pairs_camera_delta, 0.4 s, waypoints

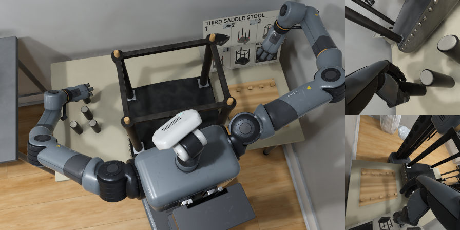R 419 -279 1356, 13 0 99, -53 84 7, 53, tips 17 12 123, 27 81 124, 6 81 124, -16 82 121. L -437 -98 1558, -16 -5 99, -92 37 -14, 29, tips 17 -25 123, 26 -69 124, 6 -72 125, -14 -65 121. Base. Camera 1550, 0 -34 -94

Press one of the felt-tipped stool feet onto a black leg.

R: position x=+0 y=+0 z=+0 grip=+1 thumb thumb_x=+0 thumb_y=+0 thumb_z=+0 index index_x=+0 index_y=+0 index_z=+0 middle middle_x=+0 middle_y=-1 middle_z=+0 ring ring_x=+0 ring_y=+0 ring_z=+0 | L: position x=+17 y=-31 z=-34 rotation rx=-3.0 ry=+3.2 rz=+3.1 grip=-15 thumb thumb_x=+2 thumb_y=-21 thumb_z=-6 index index_x=-1 index_y=+12 index_z=-3 middle middle_x=+0 middle_y=+9 middle_z=-3 ring ring_x=+0 ring_y=+0 ring_z=+0 | base forward=+0 left=+0 turn_left=+0.0
